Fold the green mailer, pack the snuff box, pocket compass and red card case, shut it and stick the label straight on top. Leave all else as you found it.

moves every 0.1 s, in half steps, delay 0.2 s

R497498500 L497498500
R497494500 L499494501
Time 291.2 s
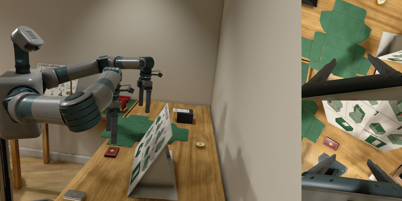C515 R469615513500600500530500405128e458560430 L502612613500600500530500405128e434556663

R497486500e503490503 L499486501e503492497
R499474501e503476503 L497474503e503478497
R497460503e503460503 L496460501e501464499
R497446503e503450503 L496446501e503452497
R496432501e503442503 L497432500e501442496
R497428500e503438503 L497428500e503438494
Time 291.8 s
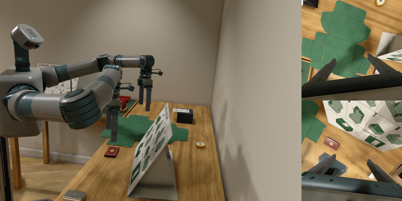C515 R469611513500600500530500405128e458555430 L502608613500600500530500405128e434551663

R497430500e503438503 L497430500e503438494
R499432501e503438503 L497432500e501438496
R499434501e503438503 L499434501e501440496
R497436503e503440503 L499436501e503442497
R497438503e503440503 L496438501e503442497
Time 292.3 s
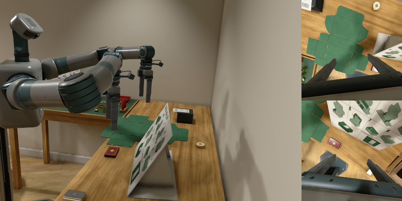C515 R469599512500600500530500405128e458545430 L502596612500600500531500405128e434540663

R496436501e503440503 L496438501e503442497
R497438500e503440503 L496438501e503442497
R497436500e501440501 L499436501e503442497
R499436501e503440503 L497436500e503442497
R499436501e503438503 L497436500e503440497
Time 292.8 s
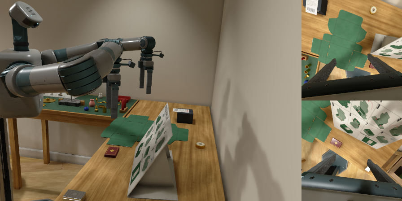C515 R469585513500600500531500405128e458530430 L502582613500600500530500405128e434526663

R497436503e503438503 L496436501e503440497
R496436501e503438503 L497438503e503440497
R496442501e503442503 L497442503e503444497
R497452500e501448501 L496454501e504452499
R497468500e501464501 L497468500e503466497
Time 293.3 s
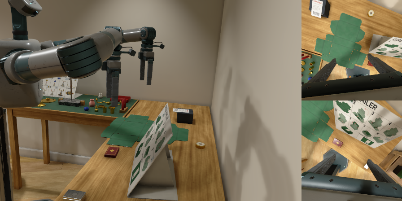C515 R469574513500600500530500405128e458520430 L502571613500600500530500405128e434516663

hold
hold
R497494503 L497494503
hold
hold
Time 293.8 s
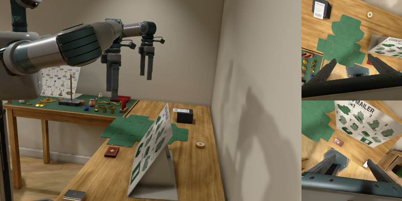C515 R469568512500600500531500405128e458513429 L502565612500600500530500405128e434509663

hold
hold
B500501498
B503508490
B507520477
B511533463
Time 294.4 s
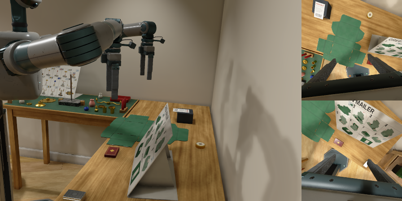C515 R469568512500600500530500405128e456513430 L502565612500600500530500405128e435509663

B515544451
B518552441
B521557434
B522559430
B522558430
